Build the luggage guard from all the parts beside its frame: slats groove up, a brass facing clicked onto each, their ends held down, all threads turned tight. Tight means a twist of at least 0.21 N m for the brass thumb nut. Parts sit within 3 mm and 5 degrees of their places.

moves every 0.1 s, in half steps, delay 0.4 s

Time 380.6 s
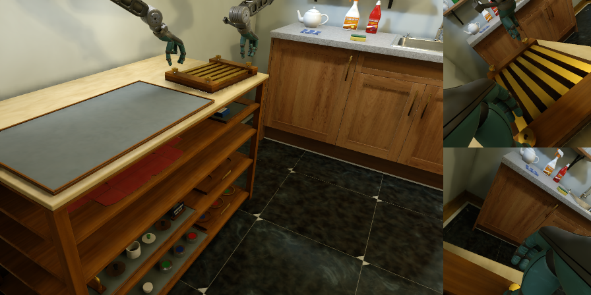C530 R535589647499600500564500577042t515519624i524575626m506575625r490540566e567509694 L449589606500600500431500428042t515482625i523425625m506425625r490460566e376490540

hold
hold
Le510508484
Le518512473
Le521514468
L500500500e521514468
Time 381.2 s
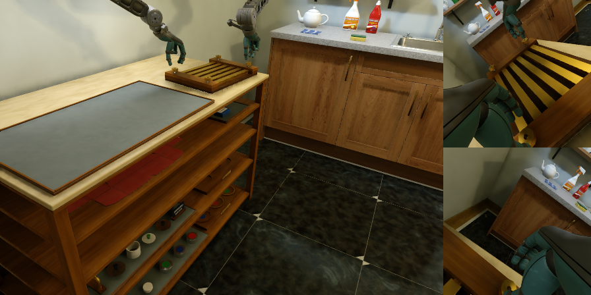C530 R537589646500600500549500587042t515519624i524575626m506575625r490540566e559508697 L449589606500600500431500428042t515482625i523425625m506425625r490460566e376490540

Le521514468
Le524514470
Le526514470
Le528514469
Le528514471
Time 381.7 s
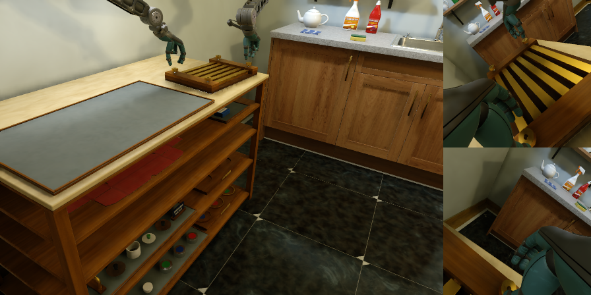C530 R537589646500600500549500587042t515519624i524575626m506575625r490540566e559508697 L449589606500600500431500428042t515482625i523425625m506425625r490460566e380493534

L502500502e530516471
Le534518468
Le537518468
Le539516468
Le544518469
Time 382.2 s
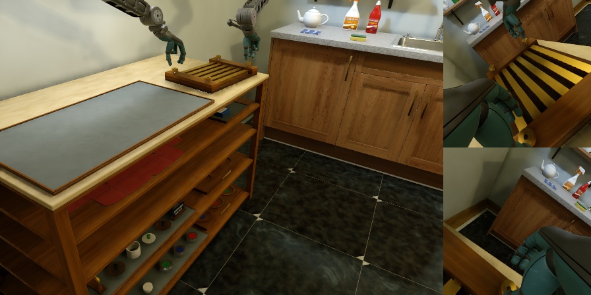C530 R538589646500600500549500587042t515519624i524575626m506575625r490540566e559508697 L449589606500600500431500428042t515482625i523425625m506425625r490460566e387496526

Le548520468
Le554520467
Le560520468
Le568522469
Le574524470
